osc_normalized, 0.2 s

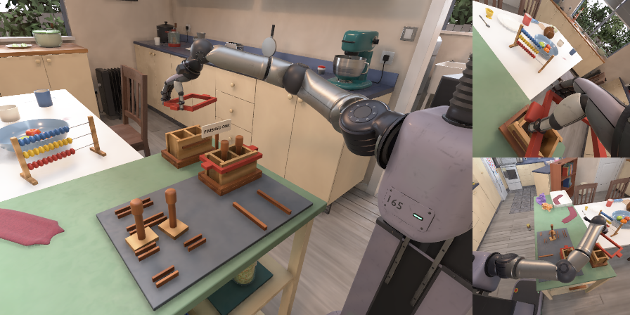R 355 -676 226, 14 7 -99, 44 -90 0, 68, tips 14 -2 105, 18 77 105, 3 80 105, -10 83 102. Base. Camera 601 182 514, -44 -76 -48, -88 48 5

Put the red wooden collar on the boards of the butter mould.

[0.056, -0.089, -0.133, 0.008, 0.007, -0.231, -0.32, -0.006, 0.000, 0.000, 0.000, 0.000, 0.000, 0.000, 0.000, 0.000, -0.001, 0.008, -0.004, 0.000, 0.000, 0.000]
